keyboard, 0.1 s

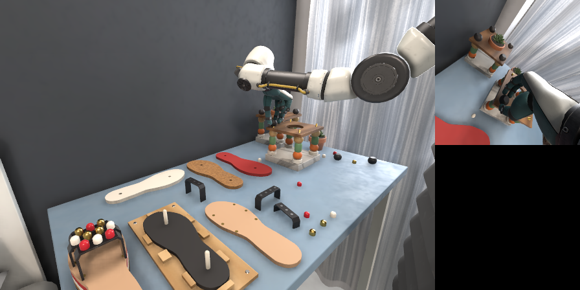R 192 195 792, 0 100 -1, 76 0 65, 23, tips 16 27 125, 24 65 125, 6 64 124, -10 43 56, -22 42 51. Base. Camera 346, -1 33 94, 100 4 0

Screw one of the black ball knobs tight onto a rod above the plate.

> r1 s1 q12 z3
